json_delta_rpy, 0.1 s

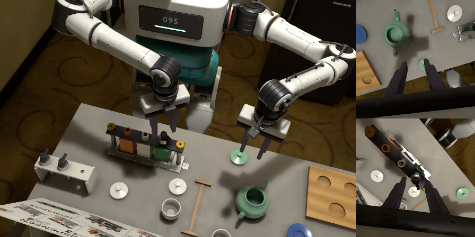R 434 51 187, 0 0 -100, -56 83 0, 48. L 440 320 182, 0 0 -100, -24 -97 0, 42. Base. Camera 1049 179 1110, -58 -8 -81, -21 98 5

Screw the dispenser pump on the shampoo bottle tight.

{"right": {"rotation": {"roll": 0.0, "pitch": 0.0, "yaw": 12.3}}}
